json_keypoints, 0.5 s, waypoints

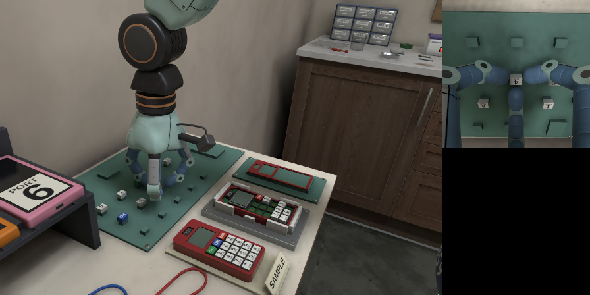R 520 36 12, 0 0 -100, 54 84 0, 20, tips 0 -17 133, 16 9 133, -15 9 133. Base. Camera 252 431 345, 33 -82 -46, -92 -40 6
{"arm": {"points": [519.4, 35.8, 131.8, 509.0, 19.2, 11.7, 530.3, 52.5, 11.8], "thumb": [0.0, -17.4, 132.5], "index": [15.6, 9.1, 132.9], "middle": [-15.4, 8.8, 132.7]}, "base": [0.0, 0.0, 0.000]}

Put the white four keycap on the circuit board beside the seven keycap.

{"arm": {"points": [519.3, 34.9, 132.1, 514.2, 26.8, 12.1, 525.0, 43.6, 12.2], "thumb": [0.0, -10.0, 132.6], "index": [7.7, 4.4, 133.1], "middle": [-7.5, 4.6, 132.9]}, "base": [-0.5, -0.4, 0.000]}
